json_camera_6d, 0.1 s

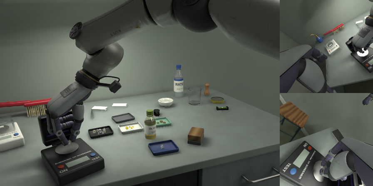R -192 119 633, -7 90 42, -83 18 -53, 0, tips 17 39 138, 23 60 139, 6 36 97, -11 30 86. L -293 2 399, 4 96 29, 55 22 -80, 106, tips 17 12 136, 28 -115 137, 6 -116 138, -18 -116 134. Camera 359, -4 -96 -29
{"right": {"position": [-0.192, 0.119, 0.633], "rotation": [0.555, 0.389, -0.736, -0.829, 0.180, -0.530], "gripper": 0.000, "thumb": [0.017, 0.039, 0.138], "index": [0.023, 0.060, 0.139], "middle": [0.006, 0.036, 0.097], "ring": [-0.011, 0.030, 0.086]}, "left": {"position": [-0.293, 0.002, 0.399], "rotation": [0.831, -0.194, 0.521, 0.555, 0.217, -0.803], "gripper": 0.106, "thumb": [0.017, 0.012, 0.136], "index": [0.028, -0.115, 0.137], "middle": [0.006, -0.116, 0.138], "ring": [-0.018, -0.116, 0.134]}}

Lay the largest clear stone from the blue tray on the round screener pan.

{"right": {"position": [-0.194, 0.131, 0.641], "rotation": [0.513, 0.409, -0.755, -0.855, 0.164, -0.492], "gripper": 0.000, "thumb": [0.017, 0.043, 0.137], "index": [0.023, 0.057, 0.138], "middle": [0.005, 0.035, 0.096], "ring": [-0.011, 0.030, 0.086]}, "left": {"position": [-0.293, 0.002, 0.399], "rotation": [0.831, -0.195, 0.522, 0.555, 0.216, -0.803], "gripper": 0.106, "thumb": [0.017, 0.012, 0.136], "index": [0.028, -0.115, 0.137], "middle": [0.005, -0.116, 0.138], "ring": [-0.018, -0.116, 0.134]}}
